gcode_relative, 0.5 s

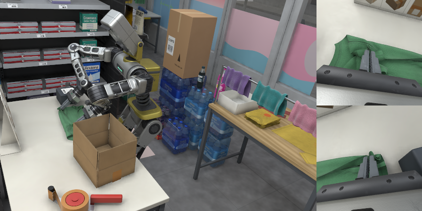R 430 -140 30, 73 2 -69, 3 -100 -1, 4. L 395 98 42, 82 1 -58, 2 -100 0, 4. Base. Camera 699 1537 956, -44 -77 -46, -89 44 12

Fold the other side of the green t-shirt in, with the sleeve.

T1 G91 G1 X-2.5 Y-2.0 Z-1.8 A0.0 B0.0 C0.0 S6.3
T2 G91 G1 X-4.1 Y-0.1 Z-7.3 A0.2 B-0.3 C-0.1 S6.1
